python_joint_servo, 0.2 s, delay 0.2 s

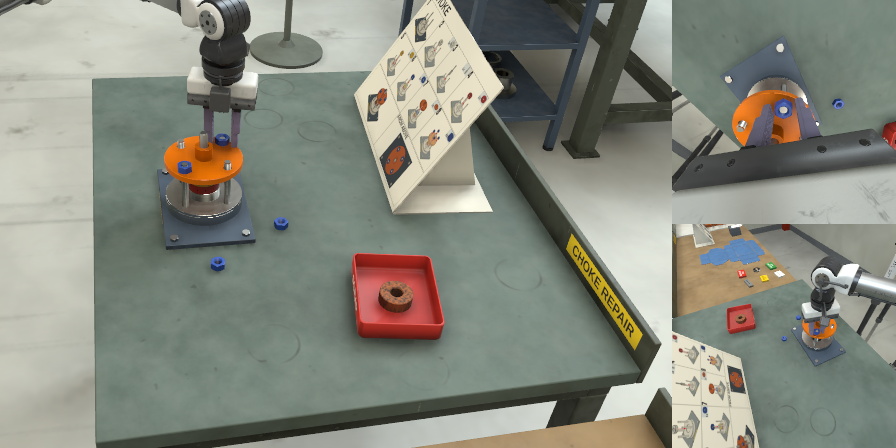R joints -41 95 86 106 84 93 52, 717 -101 122, 0 0 -100, 89 -45 0, 31. Torso joints 662. Base. Camera 323 -1219 896, 39 68 -62, 90 -43 10
arm.servo_j([-0.720, 1.652, 1.496, 1.845, 1.467, 1.620, 0.906])
arm.gripper.move(0.031)
torso.move(0.662)
base.move(0.000, 0.000, 0.000)

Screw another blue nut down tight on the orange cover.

arm.servo_j([-0.724, 1.690, 1.522, 1.849, 1.442, 1.582, -0.045])
